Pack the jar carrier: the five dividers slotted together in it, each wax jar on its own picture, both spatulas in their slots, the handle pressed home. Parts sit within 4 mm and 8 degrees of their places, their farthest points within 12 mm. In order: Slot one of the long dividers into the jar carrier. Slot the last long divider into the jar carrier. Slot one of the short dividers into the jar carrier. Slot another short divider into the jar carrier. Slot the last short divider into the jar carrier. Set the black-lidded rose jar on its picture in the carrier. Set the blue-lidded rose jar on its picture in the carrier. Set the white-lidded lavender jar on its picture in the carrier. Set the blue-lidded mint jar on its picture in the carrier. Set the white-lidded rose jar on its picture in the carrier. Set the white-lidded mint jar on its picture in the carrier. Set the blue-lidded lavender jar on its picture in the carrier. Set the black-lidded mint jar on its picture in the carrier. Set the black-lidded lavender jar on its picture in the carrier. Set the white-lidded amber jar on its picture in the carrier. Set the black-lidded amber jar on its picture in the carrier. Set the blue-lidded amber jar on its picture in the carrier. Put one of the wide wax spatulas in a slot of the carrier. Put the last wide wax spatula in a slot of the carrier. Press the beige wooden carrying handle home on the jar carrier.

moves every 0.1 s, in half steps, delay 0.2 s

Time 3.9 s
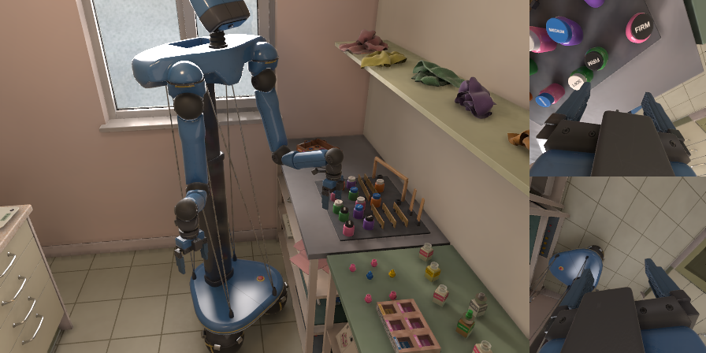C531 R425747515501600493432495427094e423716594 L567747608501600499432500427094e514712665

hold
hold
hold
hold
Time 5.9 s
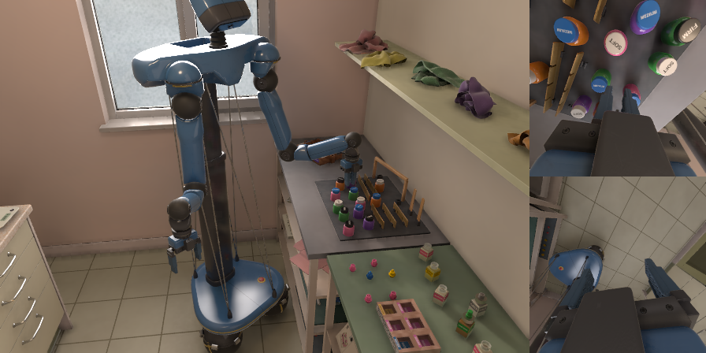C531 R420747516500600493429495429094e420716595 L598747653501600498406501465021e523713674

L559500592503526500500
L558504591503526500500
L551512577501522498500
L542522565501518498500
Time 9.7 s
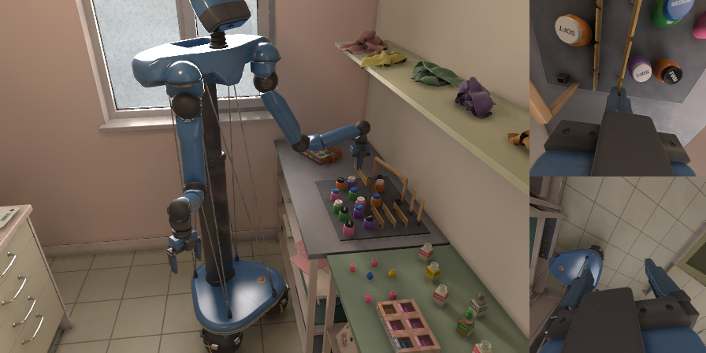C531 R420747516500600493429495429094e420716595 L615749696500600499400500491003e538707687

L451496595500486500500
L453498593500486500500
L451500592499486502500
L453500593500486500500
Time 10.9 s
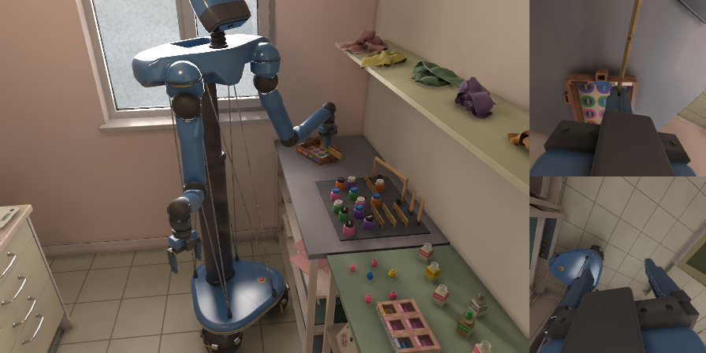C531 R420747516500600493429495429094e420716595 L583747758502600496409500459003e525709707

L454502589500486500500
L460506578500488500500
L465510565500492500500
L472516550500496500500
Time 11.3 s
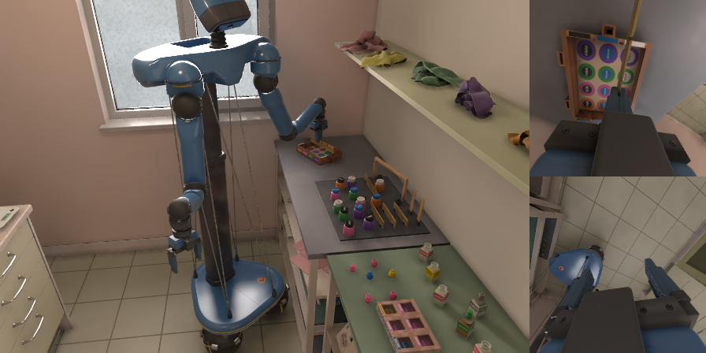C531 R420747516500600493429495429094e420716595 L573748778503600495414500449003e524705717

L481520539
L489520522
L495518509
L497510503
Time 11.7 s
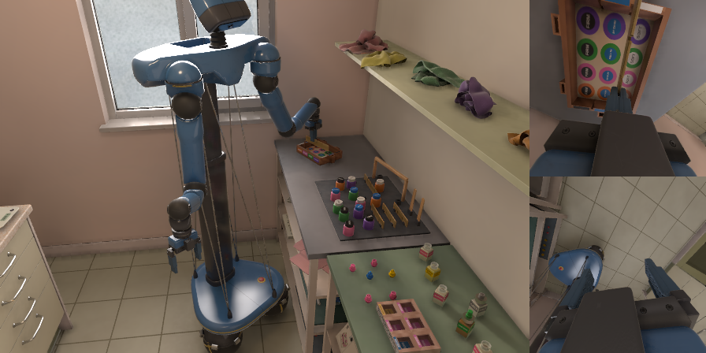C531 R420747516500600493429495429094e420716595 L568752788503600495415500447003e523702724

L497502500500498500500
L500500500
hold
hold
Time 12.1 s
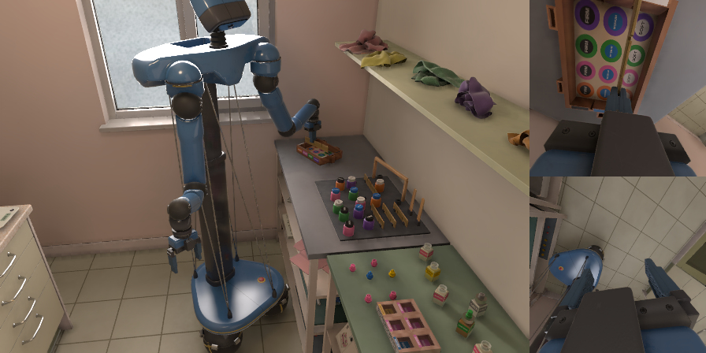C531 R420747516500600493429495429094e420716595 L567754789503600495416500446003e523702724

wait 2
L498504499500502500500
L498508499
L498512499
L500512500
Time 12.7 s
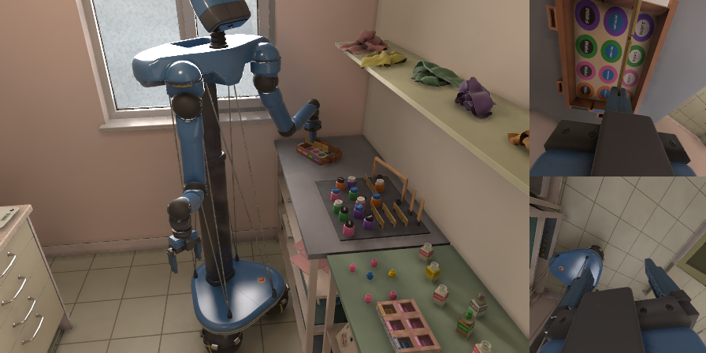C531 R420747516500600493429495429094e420716595 L567754789503600495415500447003e523702724

L499510502502500501500
L497506503
L499506502504500501500
L500508500506500502500
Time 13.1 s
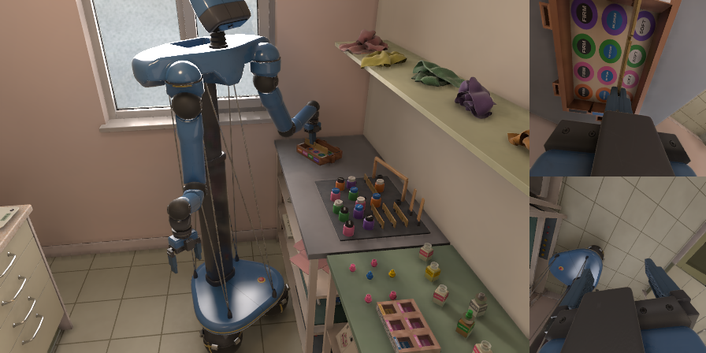C531 R420747516500600493429495429094e420716595 L567757789502600496415500447003e523702724

L501514498505500504500
L501520498503500503500
L501528498
L501530498
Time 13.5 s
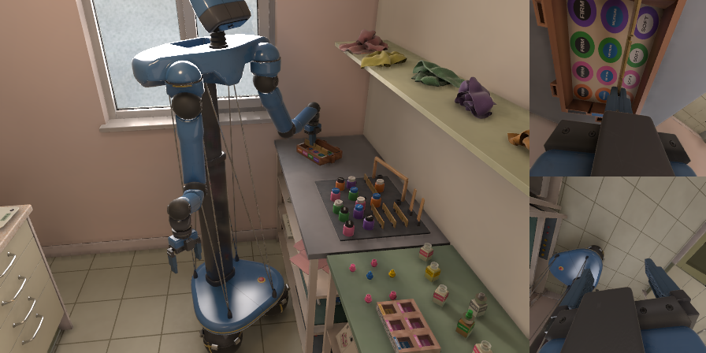C531 R420747516500600493429495429094e420716595 L567759789500600499415500447003e523703723

L500526500
L500518500
hold
hold
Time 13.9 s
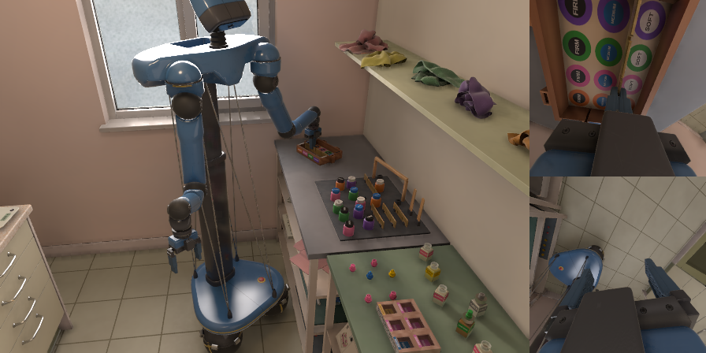C531 R420747516500600493429495429094e420716595 L567765788500600500415500447003e523703722

L500500500500500500512
hold
hold
hold
hold
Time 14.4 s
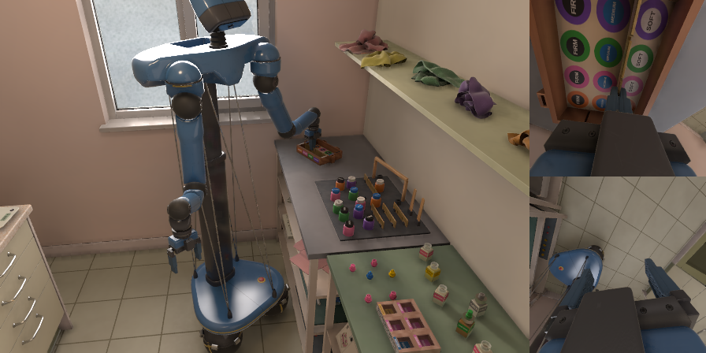C531 R420747516500600493429495429094e420716595 L567766788500600500415500447003e523703722

hold
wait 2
L500486500
L501472498
L504462493
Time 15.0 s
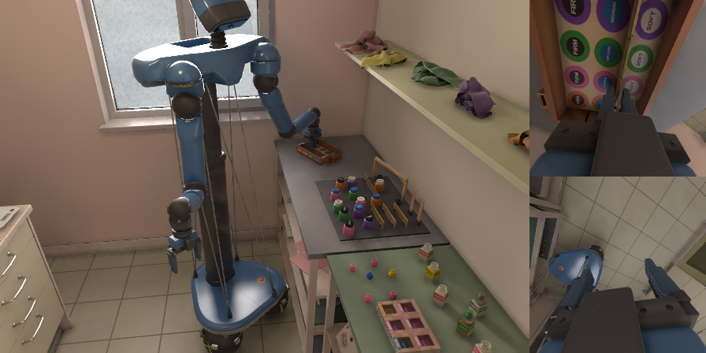C531 R420747516500600493429495429094e420716595 L567766788500600500415500447015e523703722

L508460484500502500505
L523466462500504500500
L538474441500506500500
L548482425500508500500
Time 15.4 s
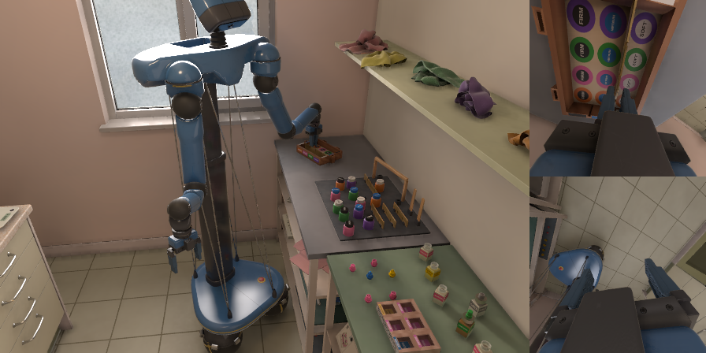C531 R420747516500600493429495429094e420716595 L569758786500600500415500448015e523704721

L553490416500510500500
L556496412500514500500
L556498412499514502500
L555498413499512502500
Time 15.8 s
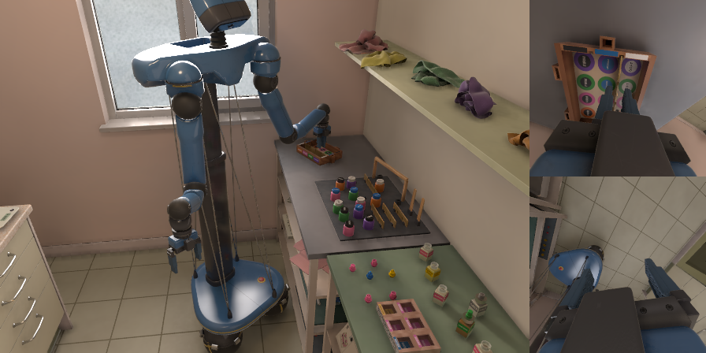C531 R420747516500600493429495429094e420716595 L580754769500600501411500454020e524707713

L554500412498512499500
L555500413498514499500
L555500413500514500500
L556500412500514500500
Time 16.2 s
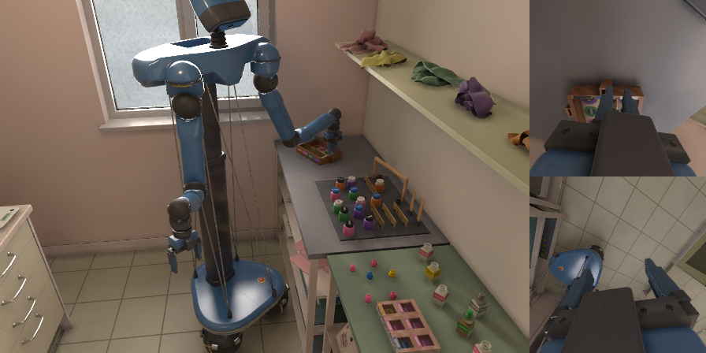C531 R420747516500600493429495429094e420716595 L592754749500600500407500463020e527709705

L555500413498512499500
L555500413498512499500
L555500413500514500500
L556500412500514500500
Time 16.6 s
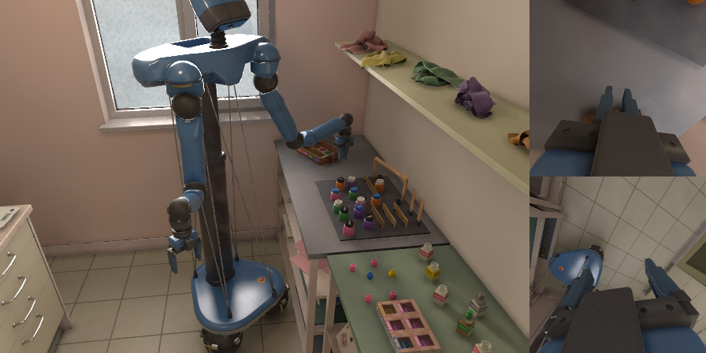C531 R420747516500600493429495429094e420716595 L604754730500600501404500473020e531708699

L555498413498512499500
L555498413498512499500
L554500415498512499500
L549502421500512500500
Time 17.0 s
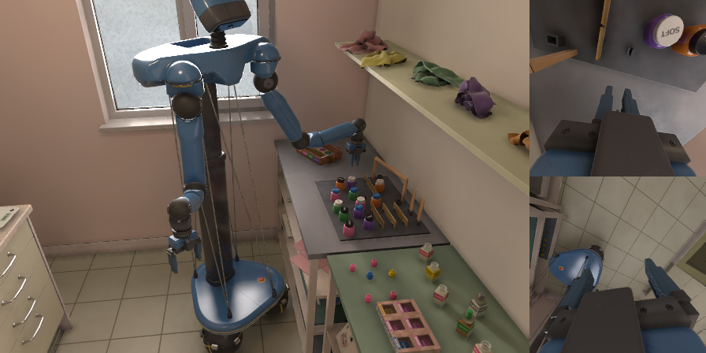C531 R420747516500600493429495429094e420716595 L617754710500600501402500482020e538706693

L543504432500510500500
L534506445
L527510457498502499500
L517512473
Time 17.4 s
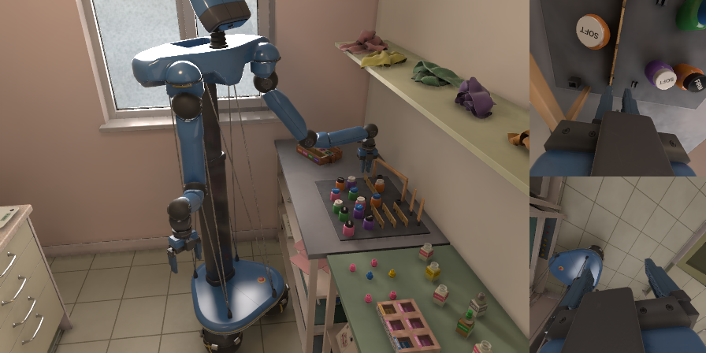C531 R420747516500600493429495429094e420716595 L627755694499600501400499490020e547701687

L509510486
L502506494
hold
hold
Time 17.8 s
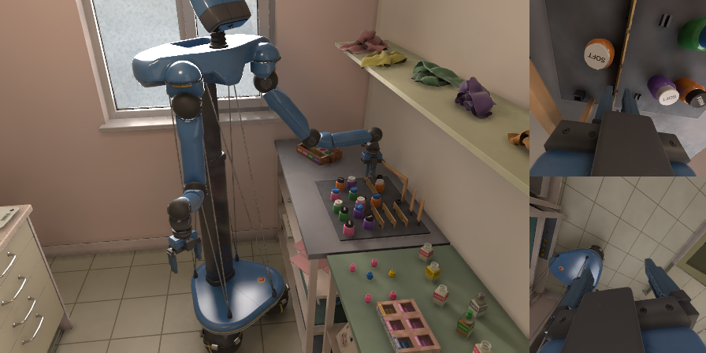C531 R420747516500600493429495429094e420716595 L630757688500600500400500491020e550699685

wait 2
L501512496
L502524491
L500532490
L501536493
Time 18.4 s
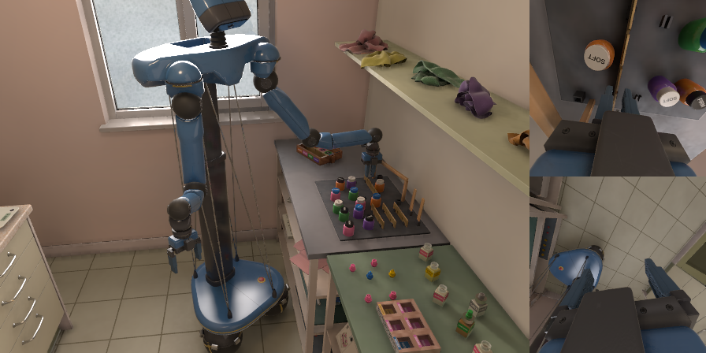C531 R420747516500600493429495429094e420716595 L630759688500600500400500491020e551699685

L501530496
L500518500
L500508500
hold
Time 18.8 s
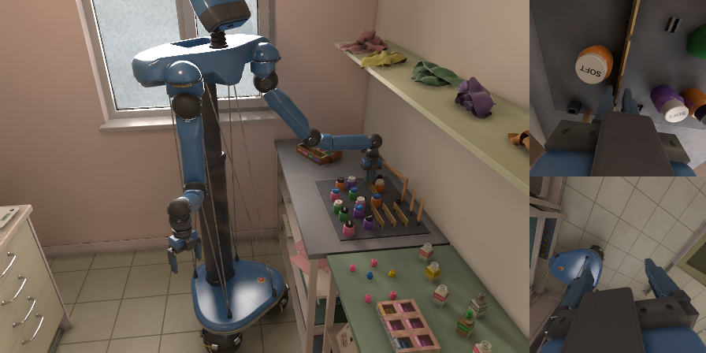C531 R420747516500600493429495429094e420716595 L631766686500600500400500491020e551698684

hold
L500498500500500500480
hold
hold
hold
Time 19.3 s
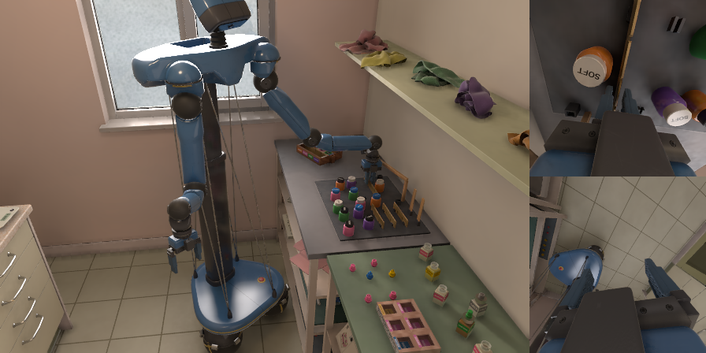C531 R420747516500600493429495429094e420716595 L631767686500600500400500491020e551698684

hold
L499500502
hold
hold
hold
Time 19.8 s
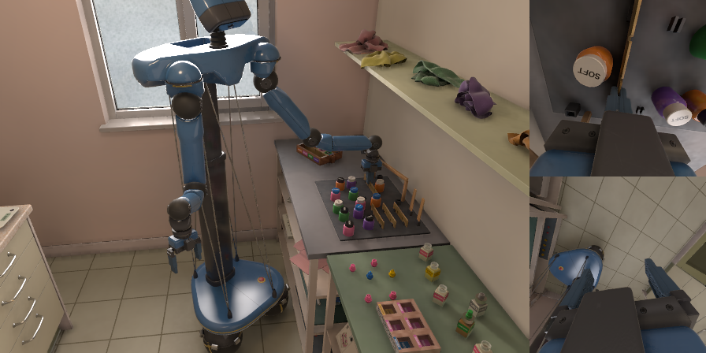C531 R420747516500600493429495429094e420716595 L631767686500600500400500491003e551698684

L500486500
L499470502
L494452511
L488442524500498500500
L478446546500494500500
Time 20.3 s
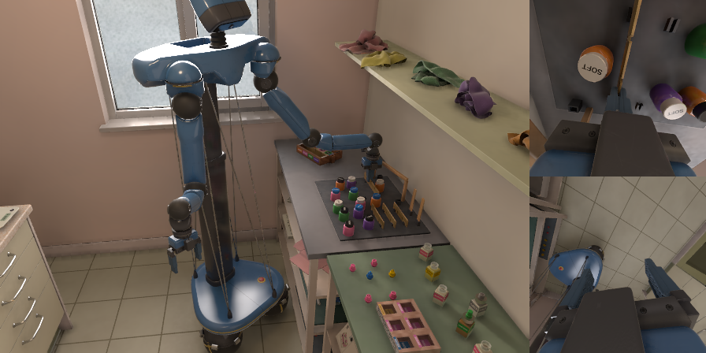C531 R420747516500600493429495429094e420716595 L630763687500600500400500491003e551699684

L467456569500492500500
L459472585497490500500
L455484593497488500500
L454494594500488500500
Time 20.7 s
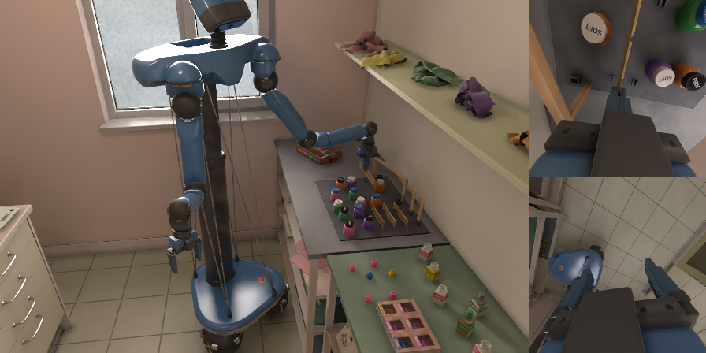C531 R420747516500600493429495429094e420716595 L625752698501600500401501486003e546702688

L456498596500488500500
L454500594500486500500
L457500594500486500500
L454500594500488500500
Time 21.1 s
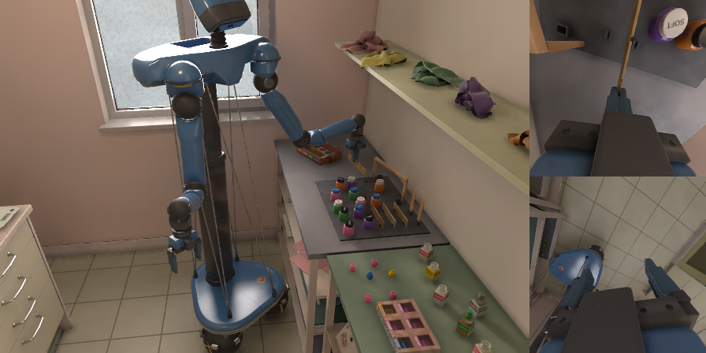C531 R420747516500600493429495429094e420716595 L615750720501600498403501477003e540705695

L454500594500488500500
L456500596500488500500
L456498596500488500500
L457498594498488499500
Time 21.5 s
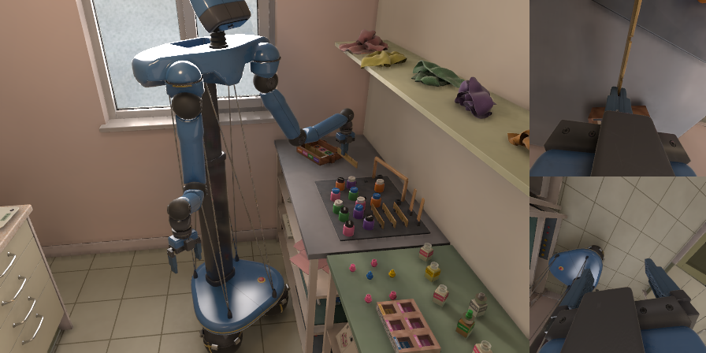C531 R420747516500600493429495429094e420716595 L605751740501600498406501467003e535706703

L455500593498486499500
L454500594500486500500
L454500594499488502500
L454498594499488502500
